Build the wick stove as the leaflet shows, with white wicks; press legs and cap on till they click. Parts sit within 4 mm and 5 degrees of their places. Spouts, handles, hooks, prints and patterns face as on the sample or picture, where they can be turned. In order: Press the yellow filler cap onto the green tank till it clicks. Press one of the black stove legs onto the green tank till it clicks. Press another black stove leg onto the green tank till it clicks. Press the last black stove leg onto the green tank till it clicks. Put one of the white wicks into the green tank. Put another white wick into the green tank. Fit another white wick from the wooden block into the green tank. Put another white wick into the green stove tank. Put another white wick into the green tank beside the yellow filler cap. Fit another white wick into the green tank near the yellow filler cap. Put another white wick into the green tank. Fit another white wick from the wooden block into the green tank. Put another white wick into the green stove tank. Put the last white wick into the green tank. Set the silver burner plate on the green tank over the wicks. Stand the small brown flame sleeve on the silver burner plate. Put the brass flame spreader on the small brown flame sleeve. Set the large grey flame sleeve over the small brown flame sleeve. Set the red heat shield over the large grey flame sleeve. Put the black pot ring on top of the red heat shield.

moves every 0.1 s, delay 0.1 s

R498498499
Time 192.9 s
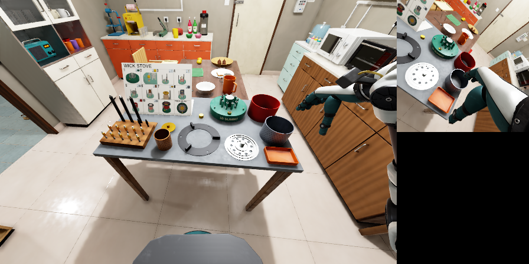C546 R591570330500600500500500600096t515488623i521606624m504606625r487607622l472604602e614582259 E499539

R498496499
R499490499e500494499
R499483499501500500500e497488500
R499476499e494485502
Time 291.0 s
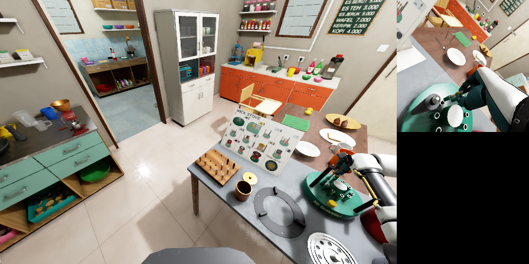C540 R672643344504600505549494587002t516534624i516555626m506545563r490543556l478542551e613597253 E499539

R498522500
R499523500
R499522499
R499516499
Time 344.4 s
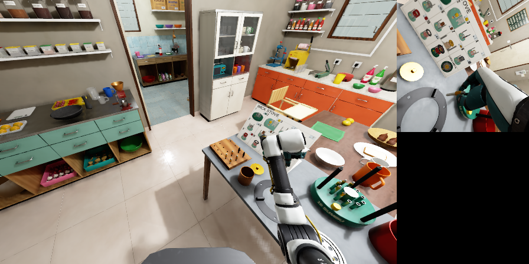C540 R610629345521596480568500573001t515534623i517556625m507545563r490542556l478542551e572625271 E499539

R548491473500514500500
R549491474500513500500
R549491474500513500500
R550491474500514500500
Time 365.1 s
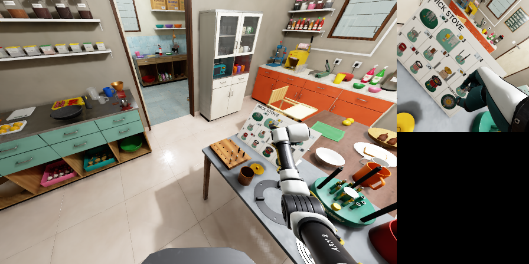C540 R621638382509599505563490577011t515529624i515565625m506544574r490540566l479539559e576611286 E499539

R444504516497486498500
R443504513497486498500
R443504511497486498500
R443504509497486498500
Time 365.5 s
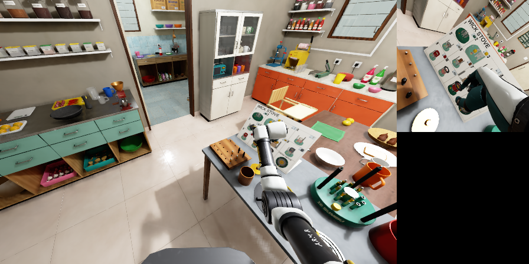C540 R599640389511599503546492588011t515529624i515565625m506544574r490540566l479539559e563612291 E499539

R442504509497486498500
R442504509496486498500
R443505508496486498500
R454504507497486497500
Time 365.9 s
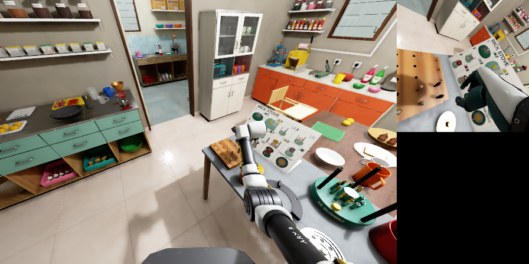C540 R575642393514599500528496596011t515529624i515565625m506544574r490540566l479539559e550613293 E499539

R464507505497486497500
R469516504497489498500
R471526503498494500500
R480528502500497500500
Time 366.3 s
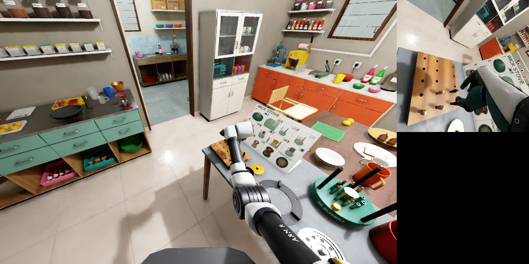C540 R561648396517598498511500599011t515529624i515565625m506544574r490540566l479539559e541611295 E499539

R490524501500498500500
R497515499
hold
hold
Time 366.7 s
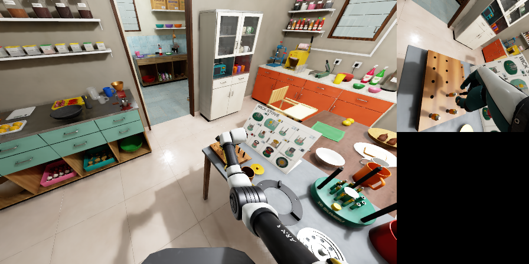C540 R557657397517598498508501600011t515529624i515565625m506544574r490540566l479539559e538611294 E499539

hold
hold
R499508499
R499517500501500500500t499505500i500495500
R499520500
